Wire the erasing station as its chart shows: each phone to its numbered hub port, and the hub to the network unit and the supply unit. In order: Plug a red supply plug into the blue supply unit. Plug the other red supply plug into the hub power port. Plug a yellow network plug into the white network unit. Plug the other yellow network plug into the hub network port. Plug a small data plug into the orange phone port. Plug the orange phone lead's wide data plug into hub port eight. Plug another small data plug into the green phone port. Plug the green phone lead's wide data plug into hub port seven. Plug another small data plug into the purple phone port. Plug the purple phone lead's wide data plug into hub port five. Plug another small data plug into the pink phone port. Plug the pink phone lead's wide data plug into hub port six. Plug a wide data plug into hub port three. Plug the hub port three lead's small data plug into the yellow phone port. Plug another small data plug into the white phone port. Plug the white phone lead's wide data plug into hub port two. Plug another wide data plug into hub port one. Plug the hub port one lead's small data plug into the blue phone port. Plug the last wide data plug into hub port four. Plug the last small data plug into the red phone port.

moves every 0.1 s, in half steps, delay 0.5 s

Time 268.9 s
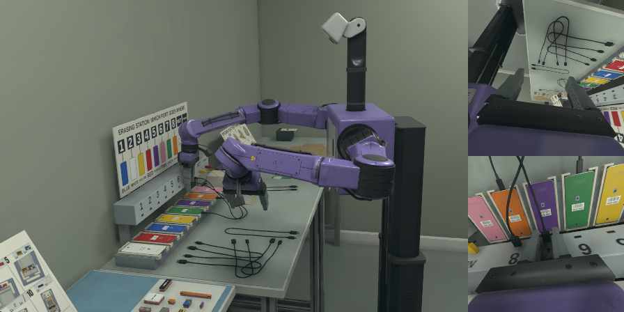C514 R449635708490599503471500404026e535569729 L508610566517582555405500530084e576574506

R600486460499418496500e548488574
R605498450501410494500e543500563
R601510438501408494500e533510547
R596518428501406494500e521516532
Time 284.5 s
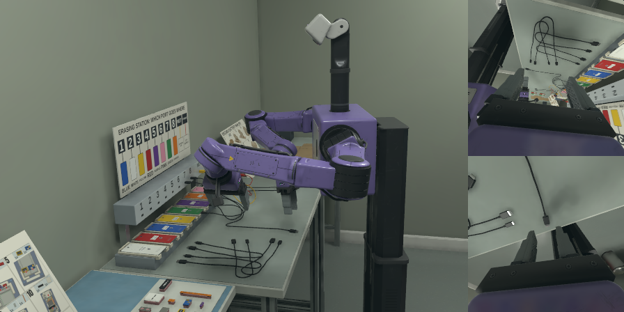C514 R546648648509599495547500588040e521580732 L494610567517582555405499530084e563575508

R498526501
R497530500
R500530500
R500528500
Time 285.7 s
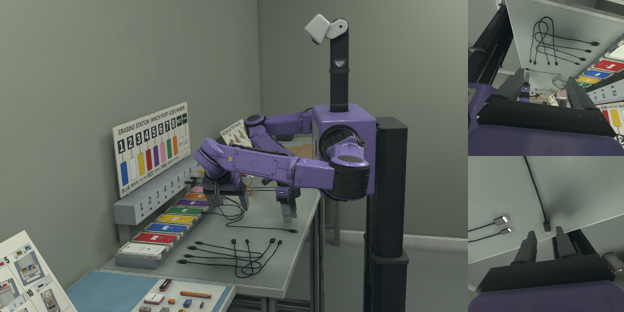C514 R545656648509599495547500588040e521585731 L494610567517582555405500530084e563575508

R502548503
R502548503500494500500
R500538500e505528496
R500530500e504524499
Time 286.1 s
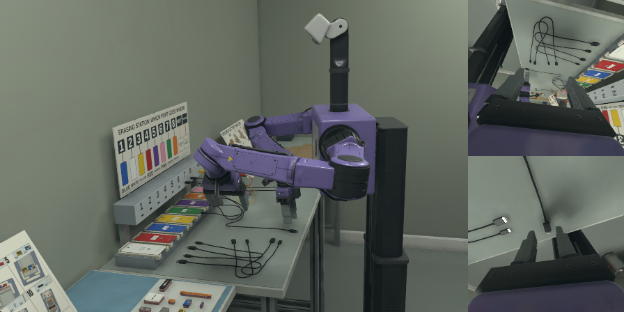C514 R545657648509599495547500588040e521586731 L494610567517582555405500530084e563574508

R500516500
hold
hold
R500500500500500500468
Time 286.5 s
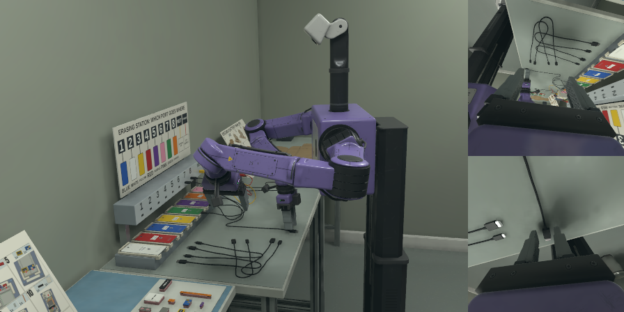C514 R546663649510599495544500590032e522590731 L494610567517582555405500530084e563574508

hold
R500500500
hold
hold
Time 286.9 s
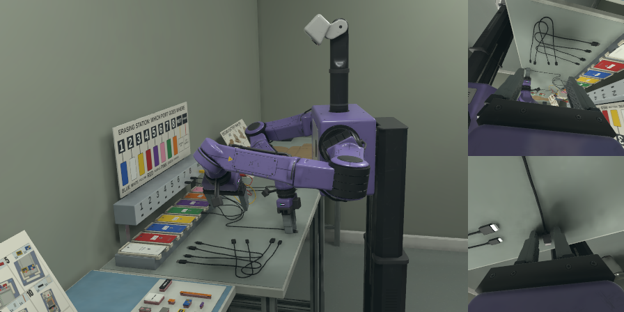C514 R546667649510599495543500590032e522593731 L494610567517582555405500530084e563575508

hold
R498480501
R498458501
R497432502e495456506
R497416502e495446506
R496406501e495438506
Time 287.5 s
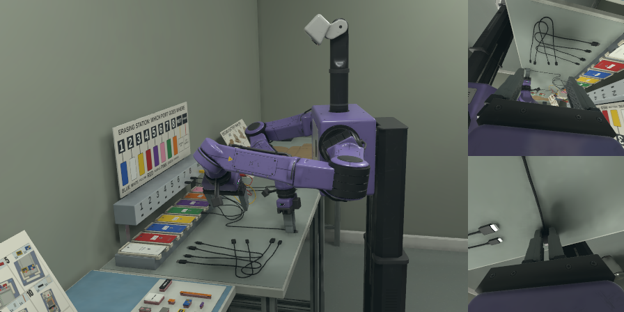C514 R546667649510599495543500590015e522593731 L494610567517582555405500530084e563575508

R494402502502504499500e496432505
R481404504502516499500e504432515 Le500500500
R464412509502534499500e512436526
R441436515500558500500e521448537
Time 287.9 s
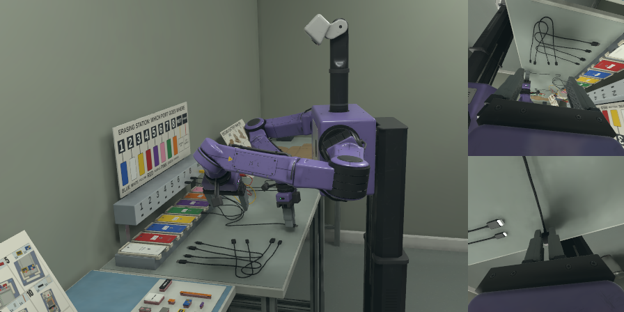C514 R545660649509599495544500590015e522589731 L494610567517582555405500530084e563575508

R424462520500576500500e525460539
R414482522500590500500e525472536
R408490524500594500500e524474532
R407492523500596500500e521478527
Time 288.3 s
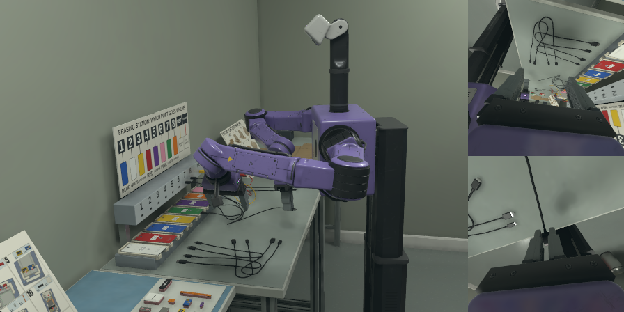C514 R543644649509599495548500588015e521578733 L494610567517582555405500530084e563575508

R405492524501596502500e517480522
R408492524501596502500e514480515
R407492526501596502500e511480512
R408492524500596500500e507478502
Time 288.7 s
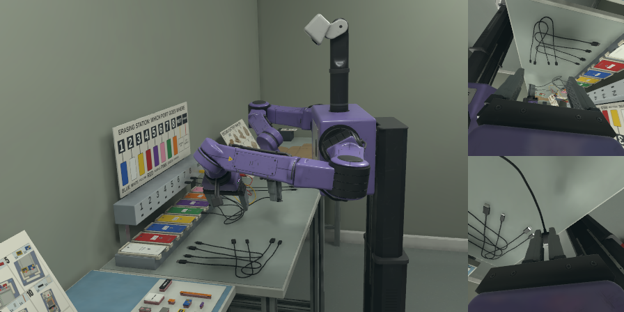C514 R531637653507599492580500560015e525571739 L494610567517582555405500530084e563575508

R407492526500596500500e503478498
R407492526501596502500e501474494
R407492526500596503500e500476493
R409490526500596503500e496476485
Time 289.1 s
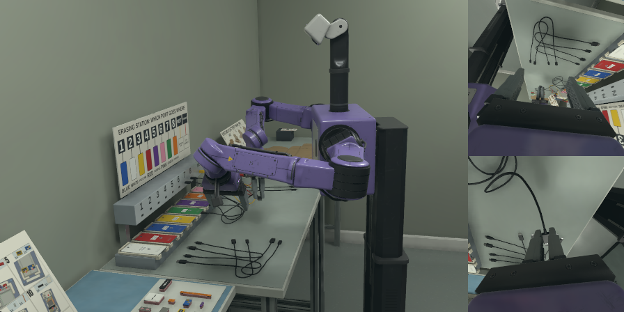C514 R516636656501599490600500509015e528567743 L494610567517582555405500530084e563574508

R409492526501596502500e493476480
R408490527500596500500e490478477
R408492527500596500500e487478470
R408490527500596503500e486480468
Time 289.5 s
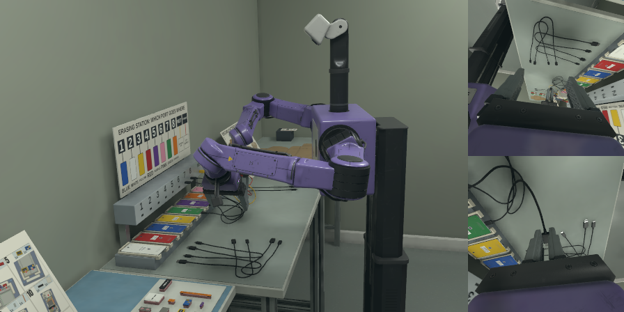C514 R500635661496600491589499455015e529564744 L494610567517582555405500530084e563575508

R409492526501596502500e484482462
R406492528501594502500e483482458
R402494529501590502500e479490453
R400498530500572503500e478502454
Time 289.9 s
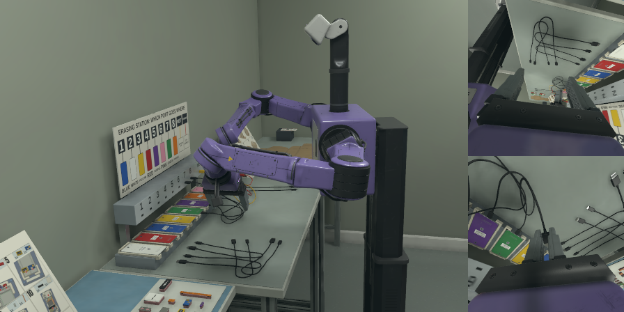C514 R485633665492600495552500415015e528560741 L494610567517582555405500530084e563575508

R403504531500552503500e475518457
R410510530500528503500
R419512526
R433512521
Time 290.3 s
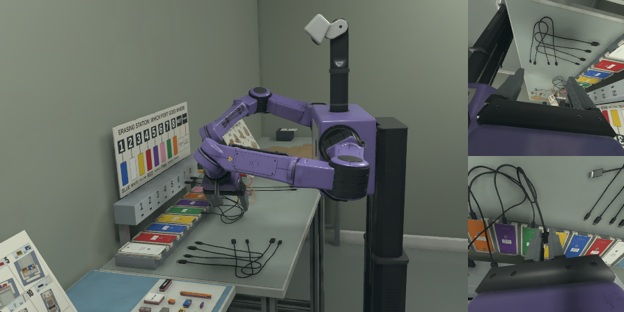C514 R470632669491600500500500400015e525557734 L494610567517582555405500530084e563575508

R449510516500500500500
R467506510
hold
hold
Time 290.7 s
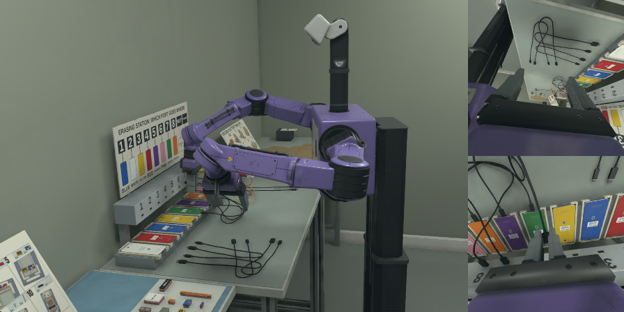C514 R454633674491600503471500404015e521558727 L494610567517582555405500530084e563575508

hold
hold
R494500502
R487500502501500502500
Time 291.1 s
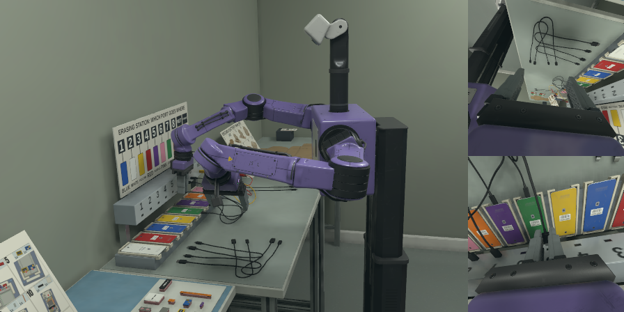C514 R445634677491600503470500405015e519562722 L494610567517582555405500530084e563575508

R481500504
R481500504
R479500508
R479500508
R474500509
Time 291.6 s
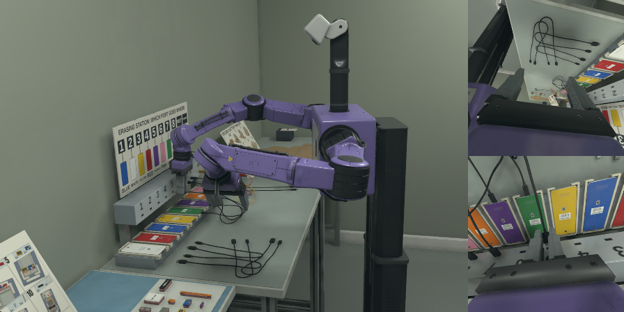C514 R445634677490599503470500404015e518562721 L494610567517582555405500530084e563575508

R470500510
hold
hold
hold
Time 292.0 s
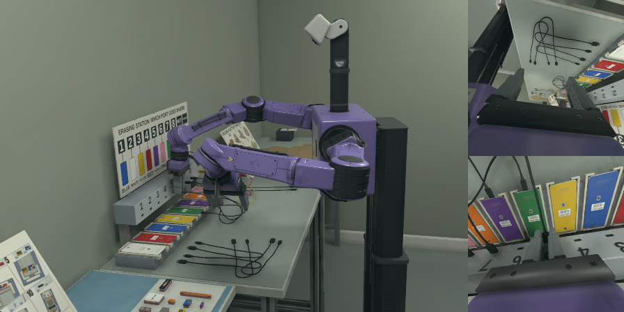C514 R442634678491600503470500404015e518564719 L494610567517582555405500530084e563575508

hold
R491500504
R498500501501500504511e506494518
hold
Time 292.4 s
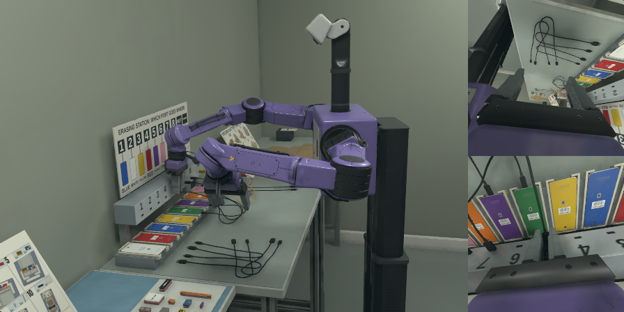C514 R441634678492600503470500404015e517565716 L495610567517582555405499530084e563575508

R503502498
hold
R504496499
R503492500
R501486502500500500514
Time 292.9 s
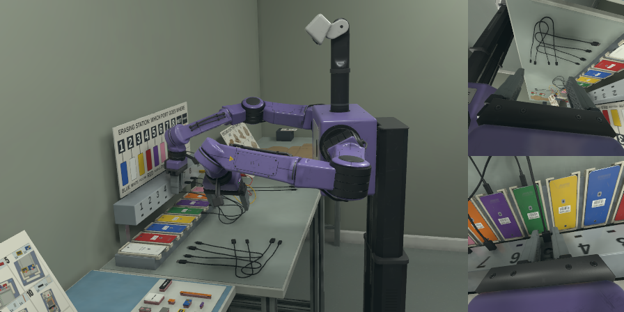C514 R440634678491600503470500404026e517565717 L494610567517582555405500530084e563575508

R507474500
R521462494
R560462480499504498500
R596472465498508497500e524456545
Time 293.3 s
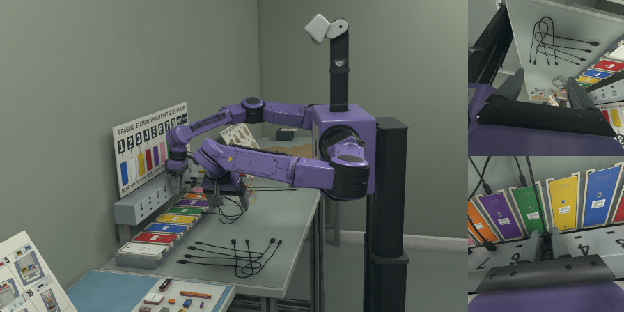C514 R441634678490599503471500404026e517565718 L494610567517582555405500530084e563574508

R617494442498512494500e524458535
R619512422498512494500e514468512
R610530404497514492500e500482483
R599540392497512492500
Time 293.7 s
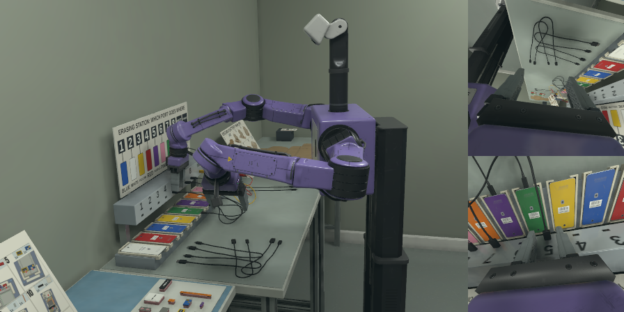C514 R442630678490599503470500404040e518562719 L493610567517582555405500530084e563574508

R583550384497514492500
R562556380497512492500e477512420
R521562382497514492500e470540400
R477566387497514492500e471564389
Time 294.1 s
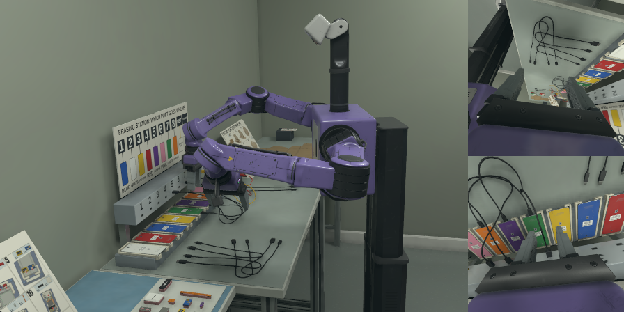C514 R460629668492600503465500406040e522555725 L494610567517582555405500530084e563575508

R447572400496512495500e476582385
R440574417496510495500e486588392
R455568447
R475556474
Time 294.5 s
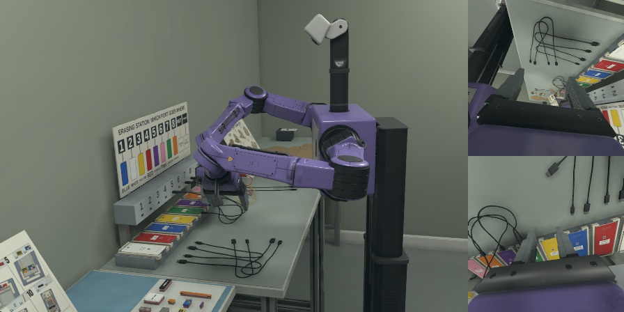C514 R473637649496600502458500409040e520554716 L494610567517582555405500530084e563575508

R491538494
hold
R498506501
hold
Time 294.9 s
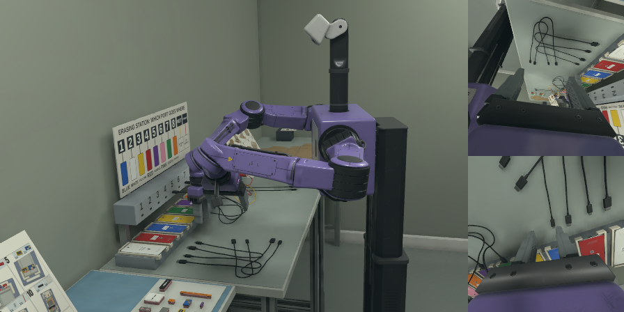C514 R466648633501600501451501413040e515566698 L493610567517582555405500530084e563575508

hold
hold
R503520500500498500488
R504542499500494500500
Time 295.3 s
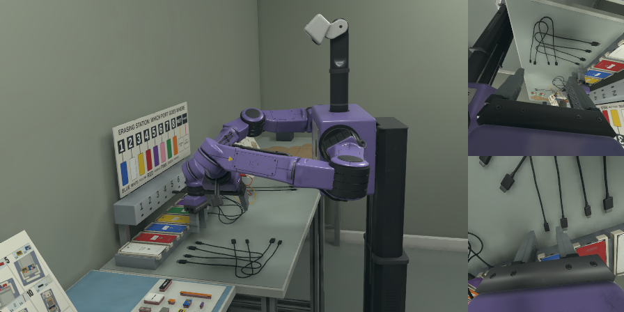C514 R464654631500600500451500413040e515572692 L494610567517582555405500530084e563575508

R504560499
R503564498
R500552500500498503500e501534494
R502538499
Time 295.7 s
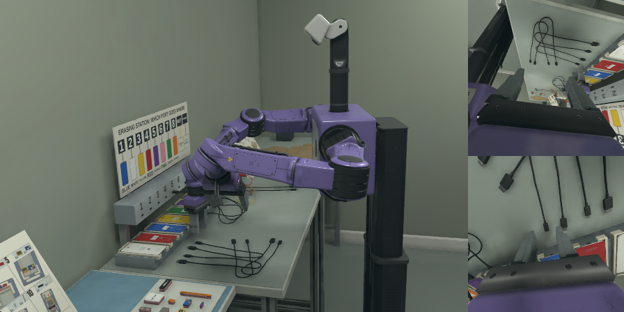C514 R464655631500600500451500413034e515572692 L494610567517582555405500530084e563575508

R501520502
R500508500500500500500
hold
R500502500500500500472
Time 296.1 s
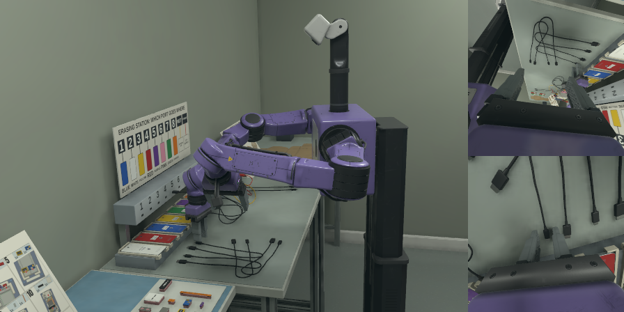C514 R464664631500600500453500412028e515577690 L494610567517582555405500530084e563575508

hold
hold
hold
hold
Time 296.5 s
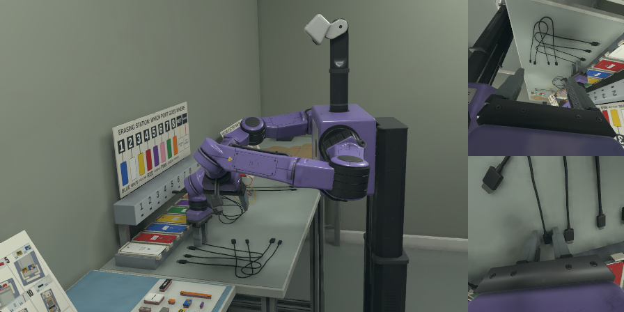C514 R464667631499600500454500411028e515580690 L494610567517582555405500530084e563575508

hold
hold
R503486500
R504468499
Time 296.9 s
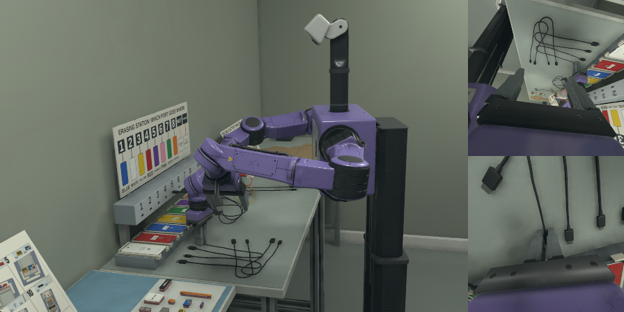C514 R464668631499600500454500411011e515580690 L494610567517582555405500530084e563575508

R509442496500498500500
R515422494501496502500
R530400483504490509500e501424514
R542382473509484518500e509406516
R555370463512480526500e518392504
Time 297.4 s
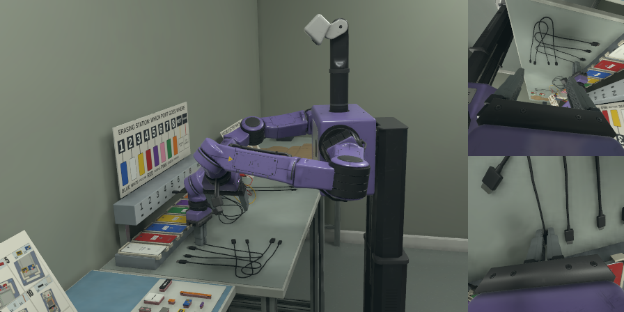C514 R465667631499600500454500411011e515580690 L494610567517582555405500530084e563575508

R561364459513478530500e528386494
R563362457513476530500e536386485
R563360455513474530500e544392482
R562358456511474532500e550398483
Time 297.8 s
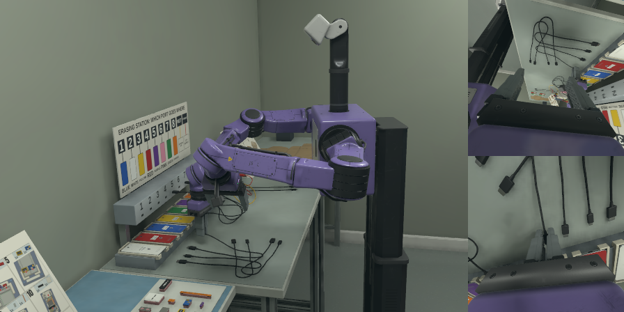C514 R467656630498600501456499410011e515571692 L494610567517582555405500530084e563575508

R561358454510474533500e555404483
R557356457508474534500e558410487
R555354456507474535500e562416489
R551350459505472536500e564424495
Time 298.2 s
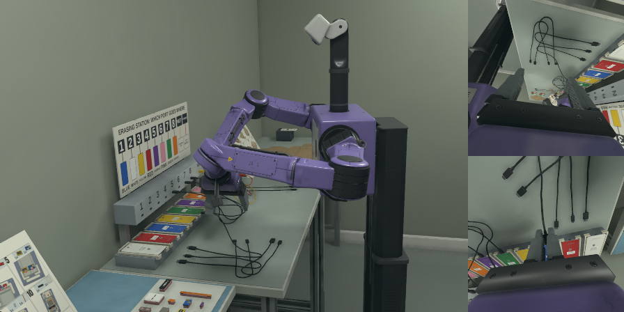C514 R476634623481598506467499406011e519553693 L494610567517582555405500530084e563575508

R550350460503472538500e564430499
R547348462503472538500e561438504
R541350464501474537500e556446508
R517362477500476533500e542462516
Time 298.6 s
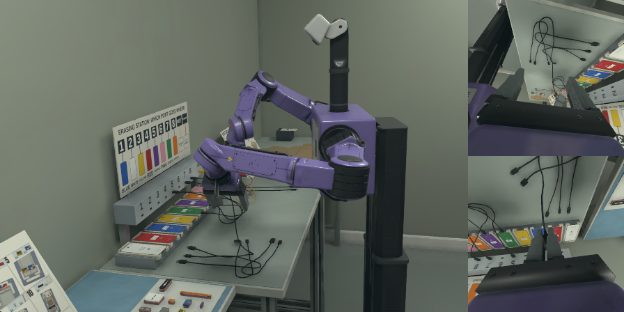C514 R486611616462592507482499402011e527536690 L494610567517582555405500530084e563574508

R488378491499480526500e524476525
R458402507499486518500e503492530
R439420519498490514500e491502532
R430434523498492511500e486508531
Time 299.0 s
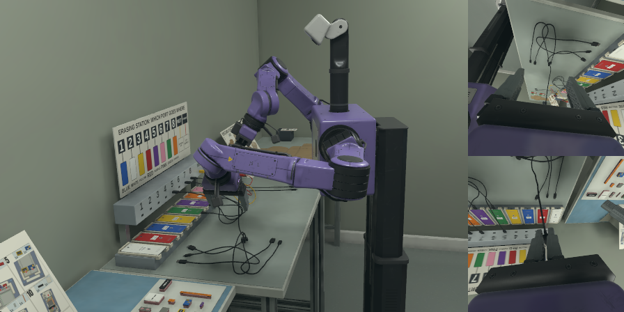C514 R494586609443582501498499400011e538524690 L494610567517582555405500530084e563575508

R428438524498492511500e485512529
R431438525498492511500e482512526
R431438525498492511500e484512525
R431436525498492511500e483514520
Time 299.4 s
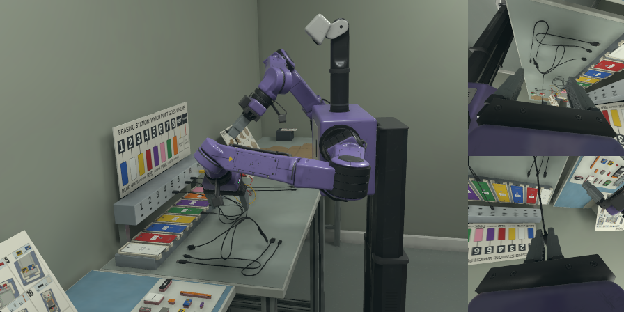C514 R496567606431573494509500400011e543519693 L494610567517582555405500530084e563574508

R431436525498494511500e485514516
R435428524497494510500
R444416519497494510500
R462398513498494507500
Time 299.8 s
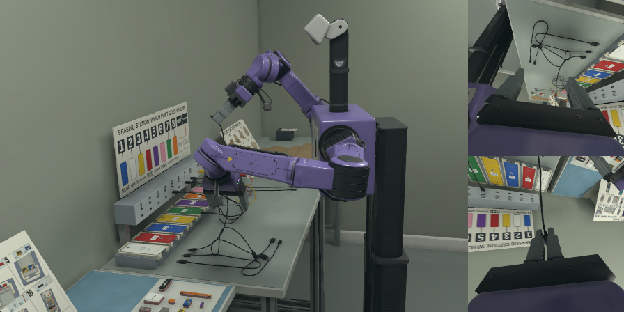C514 R483554610427567489515500401011e540521698 L494610567517582555405500530084e563575508

R482384506498496507500e511490474
R496378501499496506500e517488462
R500382500499498506500e518488454
R502398499e519490453
